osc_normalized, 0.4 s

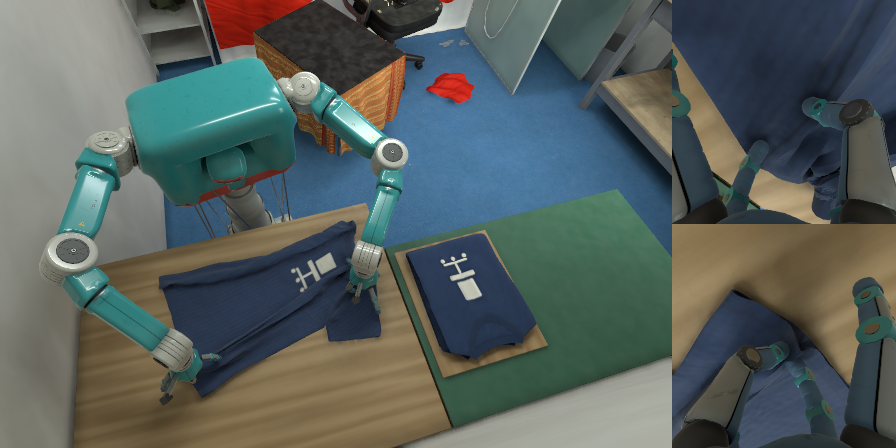R 571 -309 41, 4 -13 -99, -99 -11 -2, 0, tips 0 -3 123, 75 0 122, 0 10 123, -76 0 121. L 542 229 17, 1 0 -100, 3 -100 0, 46, tips 0 30 123, 96 0 108, 0 -30 123, -94 0 111. Base. Camera 890 -30 1132, -45 22 -86, 43 90 0

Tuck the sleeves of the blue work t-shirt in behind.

[0.000, 0.000, 0.000, 0.000, 0.000, 0.000, 1.00, 0.000, 0.000, 0.000, 0.000, 0.000, 0.000, 0.000, 0.000, 0.000, 0.000, 0.000, 0.000, -0.004, 0.001, -0.046, 0.000, 0.000, 0.000, 0.27, 0.000, 0.000, 0.000, 0.000, 0.000, 0.000, 0.000, 0.000, 0.000, 0.000, 0.000, 0.000, 0.000, 0.000, 0.000]
